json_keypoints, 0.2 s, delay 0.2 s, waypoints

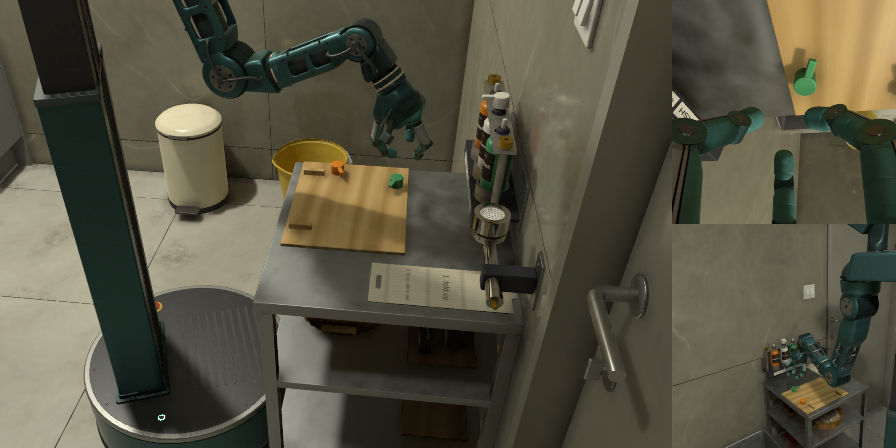R 489 -186 106, 27 21 -94, -46 89 6, 41, tips 0 -29 152, 25 14 153, -25 14 152. Base. Camera 53 -1251 773, 21 77 -60, 97 -26 1
{"arm": {"points": [456.1, -211.0, 219.2, 502.8, -213.2, 104.6, 475.1, -159.5, 108.3], "thumb": [0.0, -28.7, 152.5], "index": [24.7, 14.3, 152.6], "middle": [-24.8, 14.3, 152.4]}, "base": [0.0, 0.0, 0.000]}

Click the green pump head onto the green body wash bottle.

{"arm": {"points": [460.2, -213.9, 184.7, 496.1, -199.5, 67.3, 461.5, -152.1, 77.6], "thumb": [0.0, -28.9, 152.6], "index": [25.7, 14.4, 151.7], "middle": [-25.1, 14.0, 151.5]}}
